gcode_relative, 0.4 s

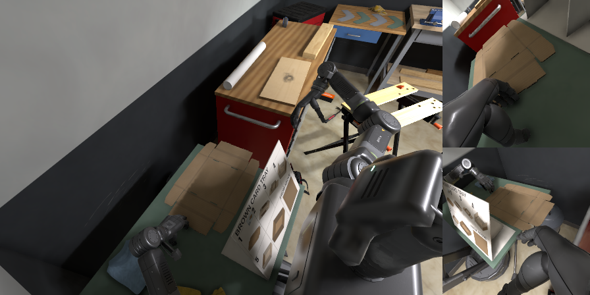R 151 -582 1052, -47 56 -69, 88 36 -31, 96, tips 15 -12 123, 21 106 124, 4 106 125, -13 107 122, -28 104 102. L 464 16 816, 0 0 -100, 2 100 0, 57, tips 15 -11 125, 21 -83 125, 4 -83 125, -12 -83 121, -28 -85 109. Base. Camera 167 184 1689, 31 -57 -76, -89 -46 -2

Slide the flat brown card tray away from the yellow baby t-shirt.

T2 G91 G1 X0.2 Y-2.6 Z-0.6 A0.0 B0.0 C0.0 S57.3
